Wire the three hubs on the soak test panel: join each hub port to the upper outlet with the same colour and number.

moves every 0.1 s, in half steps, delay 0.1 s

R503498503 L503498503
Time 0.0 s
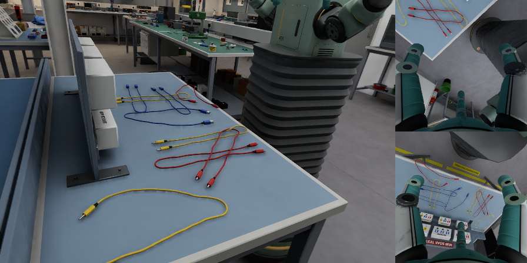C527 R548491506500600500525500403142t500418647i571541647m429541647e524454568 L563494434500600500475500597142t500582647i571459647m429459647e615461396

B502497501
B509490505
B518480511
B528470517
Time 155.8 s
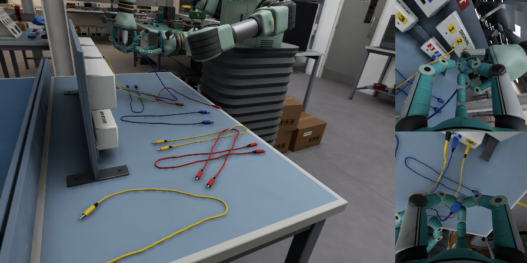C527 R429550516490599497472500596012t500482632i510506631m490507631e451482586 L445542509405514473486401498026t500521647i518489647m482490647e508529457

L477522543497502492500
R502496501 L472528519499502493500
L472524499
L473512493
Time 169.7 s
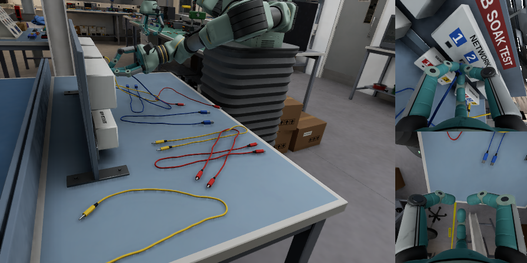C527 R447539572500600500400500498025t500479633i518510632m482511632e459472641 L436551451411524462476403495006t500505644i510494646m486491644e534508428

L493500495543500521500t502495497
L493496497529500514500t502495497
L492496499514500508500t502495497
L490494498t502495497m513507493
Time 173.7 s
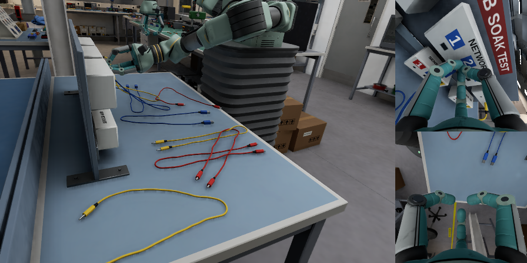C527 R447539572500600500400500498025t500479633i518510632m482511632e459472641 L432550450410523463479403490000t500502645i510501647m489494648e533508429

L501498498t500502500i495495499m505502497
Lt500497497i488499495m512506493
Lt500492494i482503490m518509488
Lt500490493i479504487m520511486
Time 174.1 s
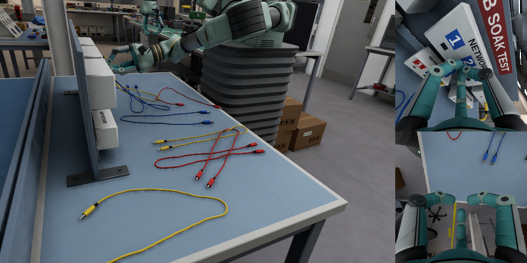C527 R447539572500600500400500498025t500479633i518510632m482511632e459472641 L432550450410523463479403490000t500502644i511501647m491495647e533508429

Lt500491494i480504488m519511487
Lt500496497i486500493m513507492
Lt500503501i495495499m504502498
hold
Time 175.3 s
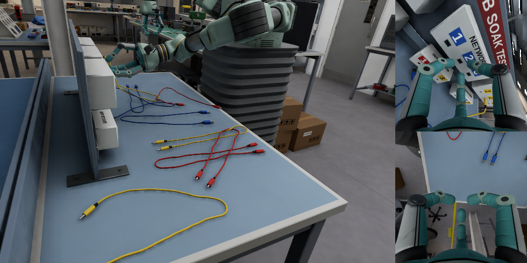C527 R447539572500600500400500498025t500479633i518510632m482511632e459472641 L437550452410524463479403489029t500523645i521488647m482489647e535509427

L592452509497506507500t500499501e564486467
L598452479496508509500i498501500e594480458
L595468436495510511500t500499500e625478452
L588488407495510511500t500499500i499501499m500501500e646490454
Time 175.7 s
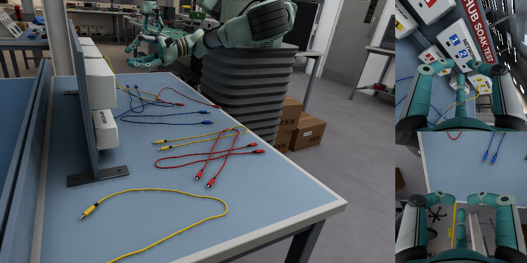C527 R447539572500600500400500498025t500479633i518510632m482511632e459472641 L453542453408519466483402492029t500523646i520488647m481488647e546507422

L576504393494508508500i499501499
L568506398495506507500
L556504415495506507500
L544504432498506506500t500499501i499500500
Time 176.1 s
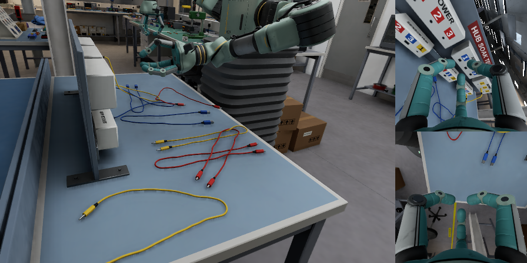C527 R447539572500600500400500498025t500479633i518510632m482511632e459472641 L466542435405513470488401496027t500522646i519489647m481489647e572506416

L531502454498504504500
L521500472499502502500
L510498487
hold
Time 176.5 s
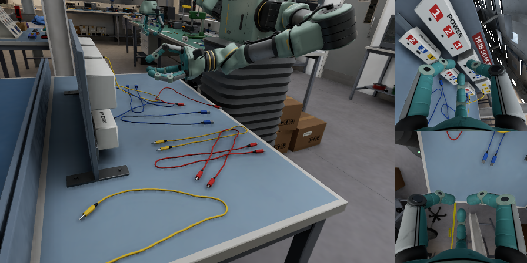C527 R447539572500600500400500498025t500479633i518510632m482511632e459472641 L471543427404511472490401497026t500521647i518489647m481489647e585507415

hold
hold
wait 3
R503498503 L502496505
hold
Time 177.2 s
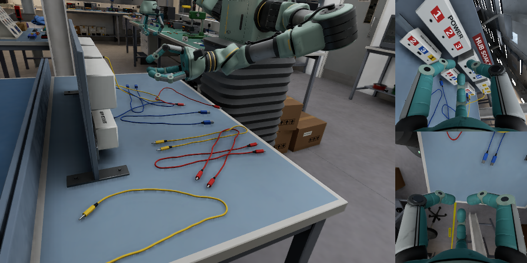C527 R447539572500600500400500498025t500479633i518510632m482511632e459472641 L472543426404511472490401497026t500521647i518489647m481489647e586507415

hold
hold
hold
B499507500
B498519500
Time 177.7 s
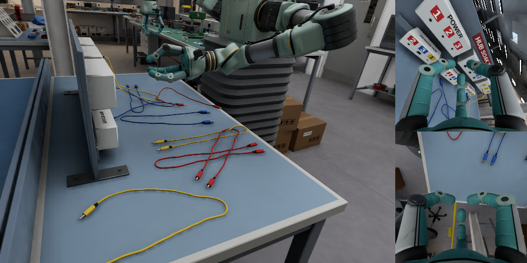C527 R447539572500600500400500498025t500479633i518510632m482511632e459472641 L472543427404511472490401497026t500521647i518489647m481489647e586507415

B497533500
B496545500
B495554500
L506500492 B494560500
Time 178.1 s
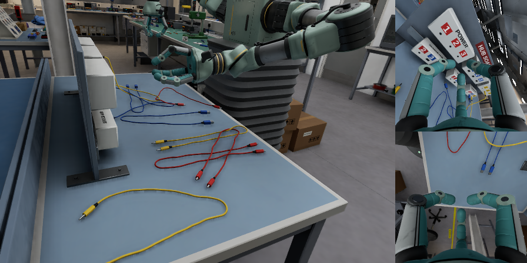C527 R454539561500600499400500498025t500479633i518510632m482511632e465472631 L478542415405511472490401497026t500521647i518489647m481489647e592507406

B494560500
B494558500
B495551500
B496542500
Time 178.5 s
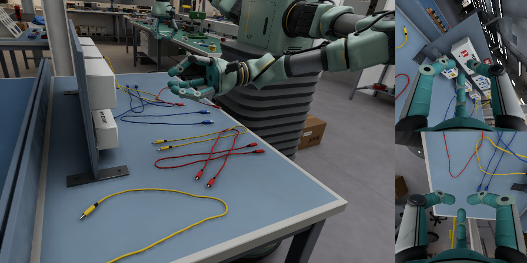C527 R467539538500600500400500498025t500479633i518510632m482511632e477472611 L491543393404511472490401497026t500521647i518489647m481489647e603507385

B497530500
B499517500
hold
hold
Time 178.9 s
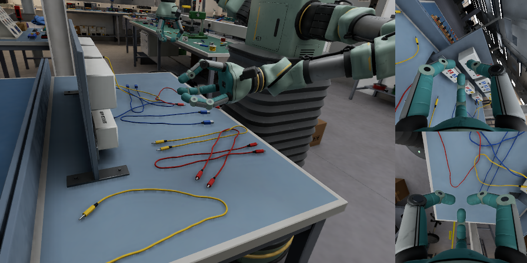C527 R472539529500600500400500498025t500479633i518510632m482511632e484472600 L496543383404511473490401497026t500521647i518489647m481489647e609507373

hold
L504496502499500502500
hold
L507500494
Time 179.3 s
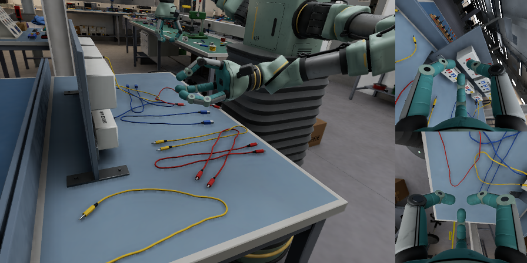C527 R471539531500600500400500498025t500479633i518510632m482511632e483472599 L495542385404510473490401497026t500521647i518489647m481489647e609507373

R503496499
hold
hold
hold
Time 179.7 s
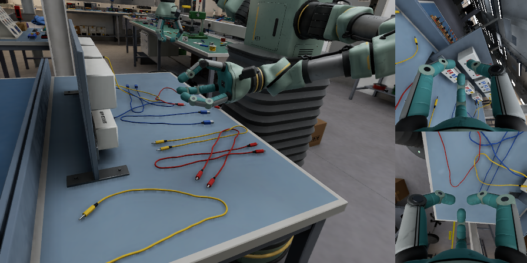C527 R471539530500600500400500498025t500479633i518510632m482511632e484472599 L496543384404510472490401497026t500521647i518489647m481489647e610507373

hold
R503498499t500501500 L500496504
R500504485500504500500t500505500i496498501m503497501 L495498517
R497512466500510500500 L485496539
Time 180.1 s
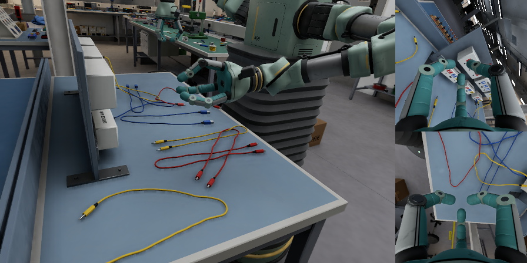C527 R471539530500600500400500498025t500480633i518510632m482511632e484472599 L495543385404510472490401497026t500521647i518489647m481489647e610507373

R491528435500518500500t500505500i496497500m504497500 L472498575
R485540409500524500500t500504500i495497500m505497500 L458496602
R483548388500530500500t500504500i495497500m505498500 L451498625e365516516
R482550379500532500500t500504500i495497500m505498500 L447498628e356522525
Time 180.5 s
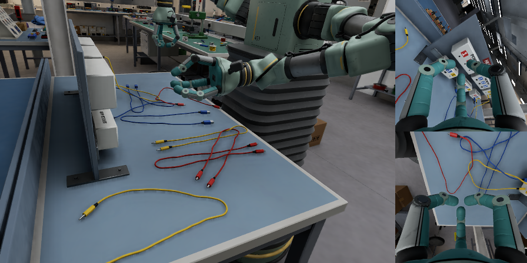C527 R469544518500600500400500509012t500486633i512507633m487507633e479473589 L490542397404510473490400497026t500521647i518489647m481489647e600509373

R484552375499534502500t500501499i498499498m502499499 L448498630e353530537
R483554377499534502500t500503497i495497496m505497496 L453496625500498500500e361536545
R476558383497532501500t500501499i498499498m502499498 L458494613e376534549
R463566393497530501500t500504498i494497497m505497497 L466494594
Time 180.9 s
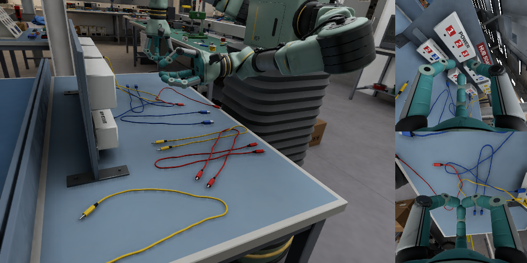C527 R466554496500600501404500530003t500490631i507504631m492505631e473479567 L480543420405510472490401497026t500521647i518489647m481489647e575513378

R446578414t500506497i492495495m507496495 L476496566
R432586431499510502500t500506496i491495494m508495494 L485498544
R424588450t500498502i502502502m498501502 L493496521
R423586460t500499502m499501502
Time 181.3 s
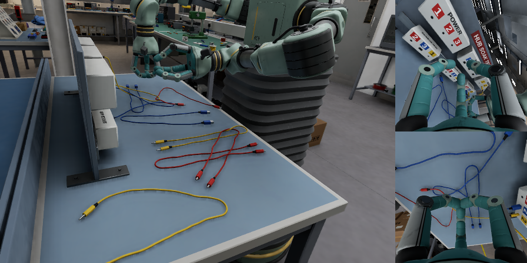C527 R456568480501600501409501540000t500492630i506503630m493503630e472489548 L476543431405510472490401497026t500521647i518489647m481489647e561519386

R431574473t500499502
R443560480
R460540487
R477526492
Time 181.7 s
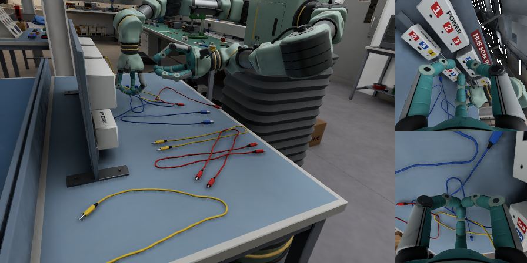C527 R444581474501600501409500540003t500491633i508505632m492505632e473501536 L476542431405510472490401497026t500521647i518489647m481489647e560519386

R490510498
R497502503
hold
hold
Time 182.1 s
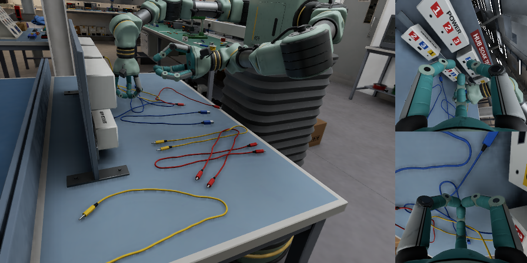C527 R442584473500600500408500540003t500491633i508505632m492505632e474505533 L476542431405510472490401497026t500521647i518489647m481489647e560519386

hold
R512486507
R527470514
R549444523
R568424534
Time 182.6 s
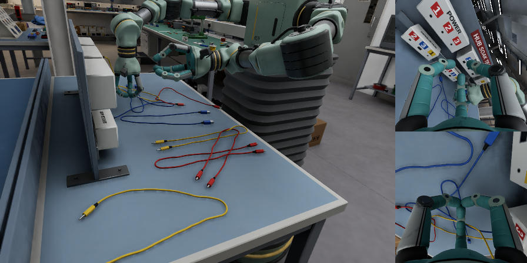C527 R443582474500600500408500540003t500491633i508505632m492505632e474503535 L476542431405510472490401497026t500521647i518489647m481489647e560519386

R579410538
R581410539
R570420535
R557436529 L501498503
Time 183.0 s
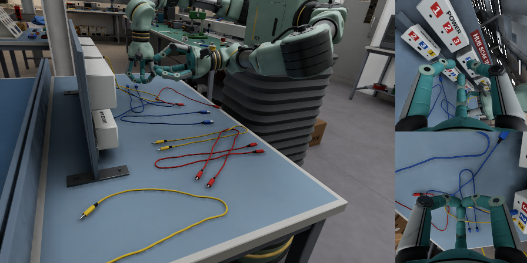C527 R456568479499600500408500540003t500491633i508505632m492505632e472491546 L476542431405510472490401497026t500521647i518489647m481489647e560519386

R541454520
R528470512
R514484508
R507492505
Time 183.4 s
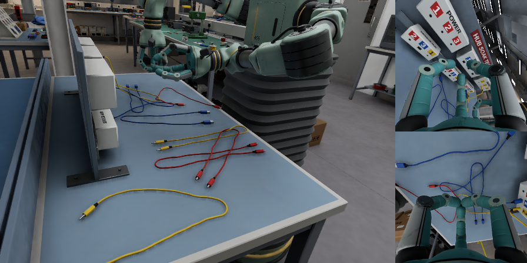C527 R464559483500600500408500540003t500491633i508505632m492505632e472484552 L476542431405510472490401497026t500521647i518489647m481489647e560519386

hold
hold
hold
B500502500
B501509500
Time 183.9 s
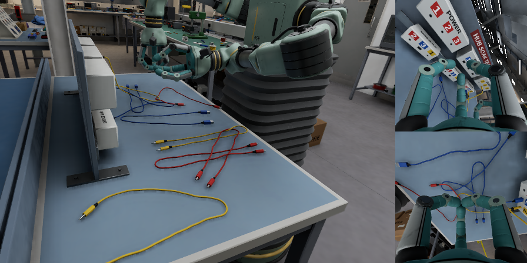C527 R464559484500600500408500540003t500491633i508505632m492505632e473484552 L476542431405510472490401497026t500521647i518489647m481489647e560519386

B502519500
B503529500
B504538500
B505547500
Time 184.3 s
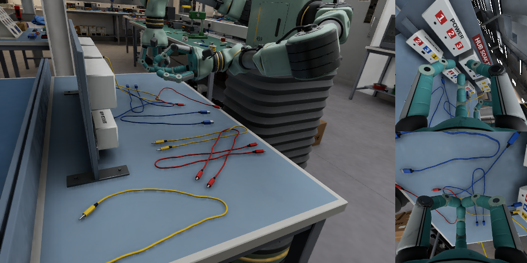C527 R467559477500600500408500540003t500491633i508505632m492505632e475484546 L478542424405510472490401497026t500521647i518489647m481489647e562519380

B506555500
B506560501
B506564501
B507567500
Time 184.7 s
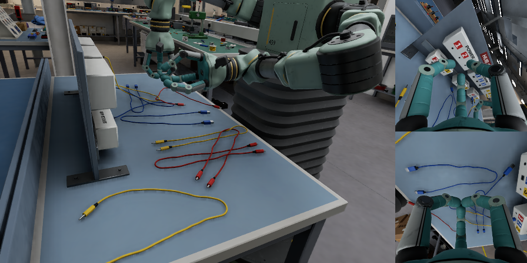C527 R474559455500600500408500540003t500491633i508505632m492505632e481484526 L485542402405510472490401497026t500521647i518489647m481489647e568519360

B507568500
B507568500
B507566501
B507562500
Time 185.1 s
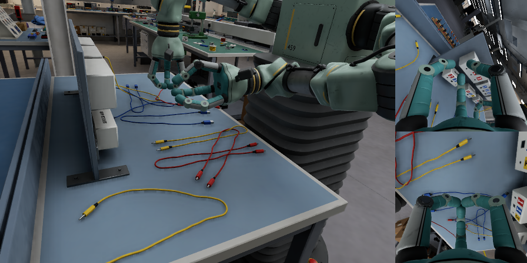C527 R483559428500600500408500540003t500491633i508505632m492505632e490484500 L494542376405510472490401497026t500521647i518489647m481489647e577519334

B506557500
B505550500
L501496509 B504542500
B503533500
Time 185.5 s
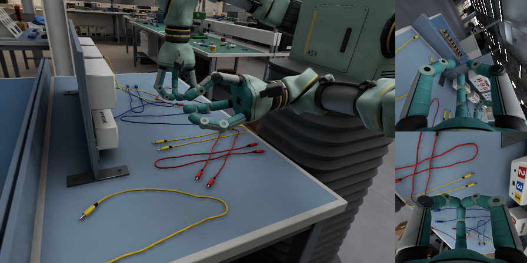C527 R490559407500600501408500540003t500491633i508505632m492505632e497484478 L501543354405510472490401497026t500521647i518489647m481489647e584519312

B502524500
B502514501
hold
hold
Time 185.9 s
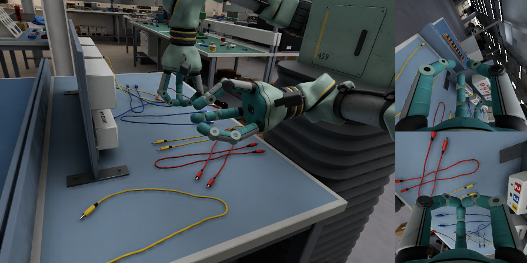C527 R493559398500600500408500540003t500491633i508505632m492505632e500484468 L504543346405510472490401497026t500521647i518489647m481489647e587519302

hold
hold
hold
hold
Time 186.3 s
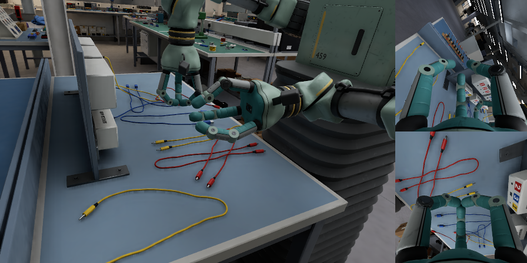C527 R492559399500600500408500540003t500491633i508505632m492505632e500484467 L504542347405510471490401497026t500521647i518489647m481489647e588519302

hold
hold
hold
R500498511500512500500 L493496521
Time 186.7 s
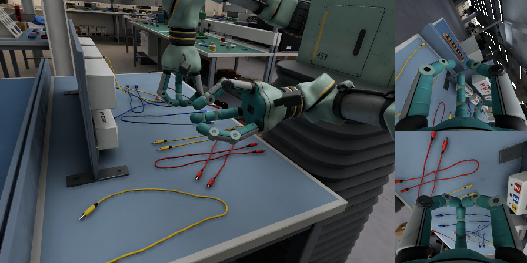C527 R492559399500600500408500540003t500491633i508505632m492505632e500484467 L504543346405510471490401497026t500521647i518489647m481489647e588519302

R497498518500528500500 L486496538
R493498532500554500500 L477498558
R487498545500574500500 L473498567
R485498555500592500500 L476498561
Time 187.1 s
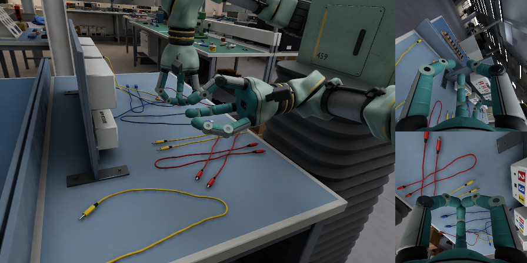C527 R491559402500600500418500558003t500491633i508505632m492505632e500484469 L501543352405510471490401497026t500521647i518489647m481489647e583521305

R484498558500598500500 L483498545
R484496558499602502500 L492496523
R484496556499602502500
R485496555500604500500
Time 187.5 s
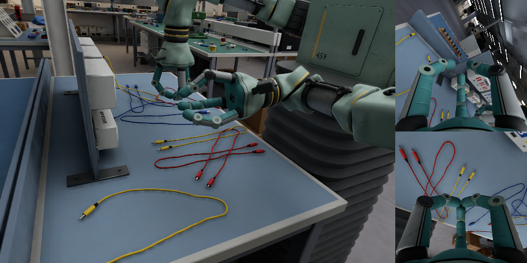C527 R488559412500600500465500593003t500491633i508505632m492505632e499485479 L498543360405510471490401497026t500521647i518489647m481489647e576525311

R484498556500604500500
R484498556500604500500
R484498558500602500500
R484498556500602500500
